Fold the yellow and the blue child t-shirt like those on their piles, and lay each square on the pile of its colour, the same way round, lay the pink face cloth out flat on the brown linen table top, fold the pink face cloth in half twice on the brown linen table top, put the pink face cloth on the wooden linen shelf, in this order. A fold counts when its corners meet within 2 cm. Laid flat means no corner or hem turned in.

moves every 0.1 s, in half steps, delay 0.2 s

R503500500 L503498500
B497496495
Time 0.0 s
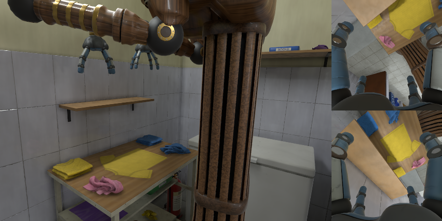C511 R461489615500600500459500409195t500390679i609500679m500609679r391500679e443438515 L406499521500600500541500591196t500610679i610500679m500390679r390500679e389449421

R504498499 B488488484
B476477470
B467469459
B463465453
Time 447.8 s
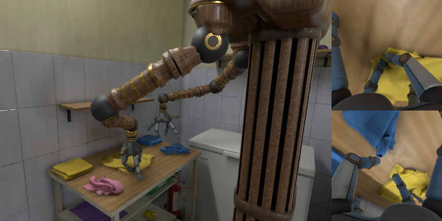C511 R497615609500600500442499419052t500464679i646500658m500536679r354500658e598521624 L451647531500600500411500453001t500509679i630500669m500489680r373500672e443536435

Li491500505
Li491500504
Li492500504
hold
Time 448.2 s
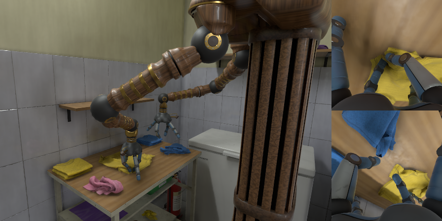C511 R497615609500600500442499419052t500464679i646500658m500536679r354500658e598521624 L451647531500600500411500453001t500509679i620500675m500488680r371500671e443536435

hold
hold
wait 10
L502492496
L502480496
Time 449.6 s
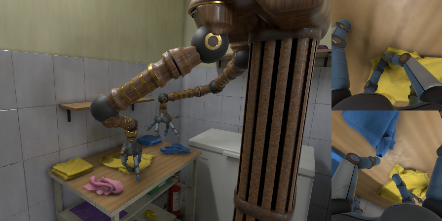C511 R497615609500600500442499419052t500464679i646500658m500536679r354500658e598521624 L451647531500600500411500453001t500509679i615500677m500488680r371500671e443536435

L502468499
L500462500
L499458498500498500500
L500456500
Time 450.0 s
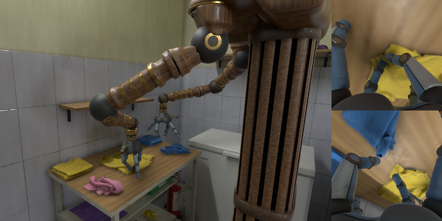C511 R497615609500600500442499419052t500464679i646500658m500536679r354500658e598521624 L452642531500600500411500453001t500509679i615500677m500488680r371500671e442534434

L500454500
L500454500
L500454503
L501454504
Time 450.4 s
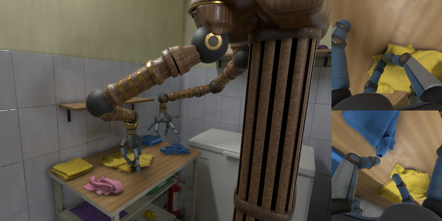C511 R497615609500600500442499419052t500464679i646500658m500536679r354500658e598521624 L451633532500600500412500453001t500509679i615500677m500488680r371500671e439529433

L499454506
L502456509502500499500
L502460512
L502464512
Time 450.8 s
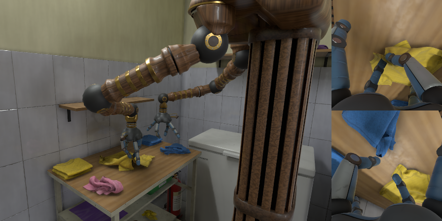C511 R497615609500600500442499419052t500464679i646500658m500536679r354500658e598521624 L451623533500600500412500453001t500509679i615500677m500488680r371500671e437525433

L502470509
L502476509
L501486504
hold
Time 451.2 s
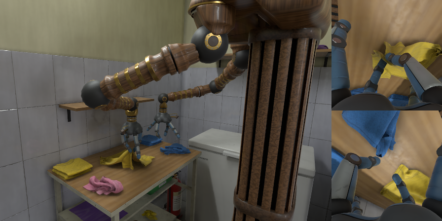C511 R497615609500600500442499419052t500464679i646500658m500536679r354500658e598521624 L451616536500600500412500453001t500509679i615500677m500488680r371500671e436522435

L500498497
hold
hold
hold
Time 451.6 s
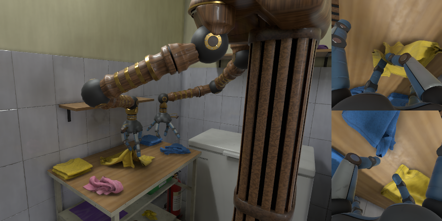C511 R497615609500600500442499419052t500464679i646500658m500536679r354500658e598521624 L451614537500600500412500453001t500509679i615500677m500489680r371500671e436522435

hold
L500500497
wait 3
L502498496497500505500
L501500494495500509500
L502502496493500511500
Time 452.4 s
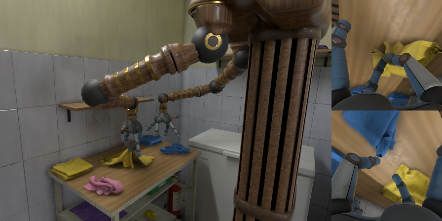C511 R497615609500600500442499419052t500464679i646500658m500536679r354500658e598521624 L451615536499600499412499453001t500509679i615500677m500489680r371500671e436521436

L502504496492500512500
L502508496491500515500
L503512495491500517500
L506518495488500517500
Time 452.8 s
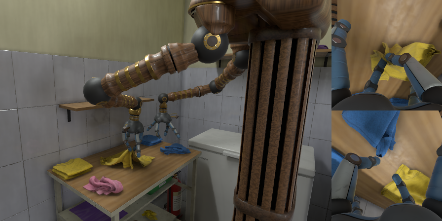C511 R497615609500600500442499419052t500464679i646500658m500536679r354500658e598521624 L451616536490599493413488453001t500509679i615500677m500489680r371500671e436520442

L506520495488500517500
L509522495489502519500
L511526494489502519500
L515532493493500513500
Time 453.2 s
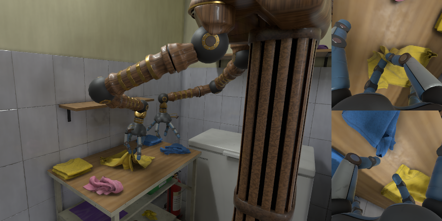C511 R497615609500600500442499419052t500464679i646500658m500536679r354500658e598521624 L452621535477596485415472455001t500509679i615500677m500489680r371500671e438520451

L522538495
L533546500502500499500
L540550502506500495500
L540544502508500491500
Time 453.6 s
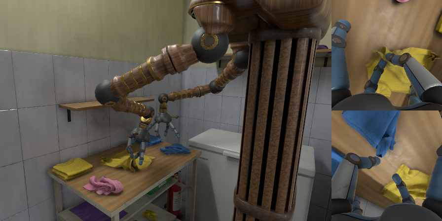C511 R497615609500600500442499419052t500464679i646500658m500536679r354500658e598521624 L456629535472594482417467456001t500509679i615500677m500489680r371500671e442525456

L531536501508500488500
L524528499510500484500
L519524498510500484500
L516520498510500484500
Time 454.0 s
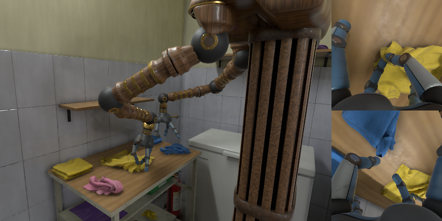C511 R497615609500600500442499419052t500464679i646500658m500536679r354500658e598521624 L464638536480597488414477454001t500509679i615500677m500489680r371500671e444531453

L513514497509500485500
L509510495508500488500
L508506497508500491500
L505502496505500493500
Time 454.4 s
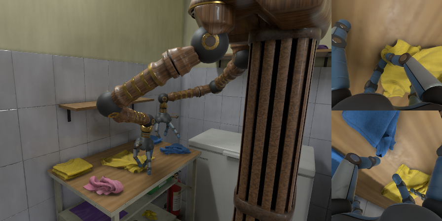C511 R497615609500600500442499419052t500464679i646500658m500536679r354500658e598521624 L467642536490599494413489453000t500509679i615500677m500489680r371500671e445534447

hold
hold
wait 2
Lt500497497i506500497m500507494r497500498
Lt500513500i517500491m500492498r490500492
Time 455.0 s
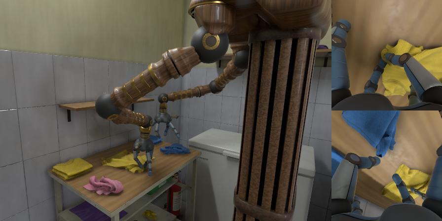C511 R497615609500600500442499419052t500464679i646500658m500536679r354500658e598521624 L467643536493600496412492453000t500509679i615500677m500489680r371500671e444535445

Lt500524500i525500485m500478500
Li521500486m500476500r492500494
Lt500516500i515500489m500482501
Lt500506500i509500493r493500495
